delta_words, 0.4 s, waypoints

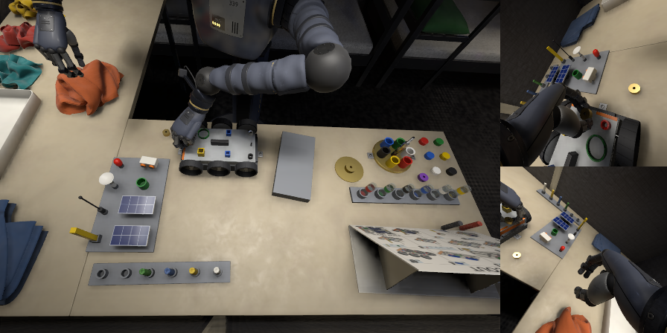R -460 501 563, 1 100 0, 1 0 -100, 25, tips 15 27 124, 24 67 125, 6 67 125, -10 40 66, -21 39 59. L -164 665 437, 1 100 0, 71 -1 71, 19, tips 16 -30 124, 23 -64 125, 6 -64 124, -10 -41 57, -22 -41 52. Base. Camera 744, 6 89 46, 100 -6 0

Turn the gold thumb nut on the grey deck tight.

R right 0 tipaway 0 close 1t500500500i500499500m500500500r500500500l500500500 L right 0 cw 34 close 14t500491498i500504499m500504499r500498499l500499499 B500500500
